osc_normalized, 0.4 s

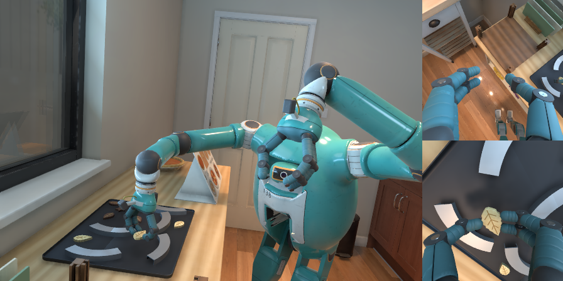R 603 -180 38, 4 -3 -100, 9 -100 3, 27, tips 0 -24 129, 12 20 130, -12 20 130. L 577 242 346, 54 2 -84, 1 -100 -1, 44, tips 0 31 146, 12 -30 146, -12 -30 146. Base. Camera 1064 533 496, -70 -69 -17, -71 70 10

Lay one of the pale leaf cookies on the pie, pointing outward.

[-0.014, -0.017, 0.561, 0.012, -0.246, 0.001, 0.81, 0.000, 0.000, 0.000, 0.000, -0.008, -0.001, 0.000, 0.000, 0.000, 0.000, 0.000, 0.000, 0.000, 0.000, 0.000, 0.30, 0.000, 0.000, 0.000, 0.000, 0.000, 0.000, 0.000, 0.000, 0.000, 0.000, 0.000, 0.000]
